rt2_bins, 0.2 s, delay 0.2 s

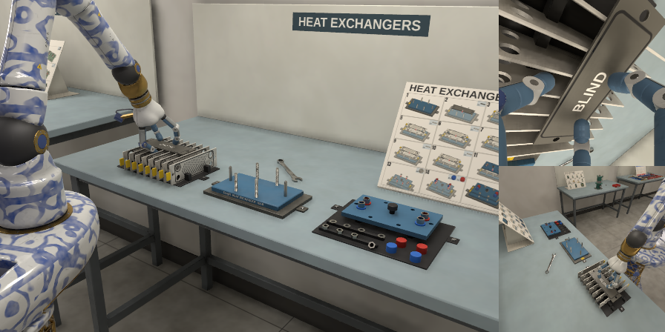R 529 -90 79, 39 -17 -90, 83 -35 43, 58, tips 0 -38 147, 32 18 147, -32 18 147. Base. Camera -675 -660 496, 91 23 -35, 24 -97 -1

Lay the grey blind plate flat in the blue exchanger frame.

0 132 127 128 138 152 129 54 128 120 128 134 132 128 121 132 128 128 128 128
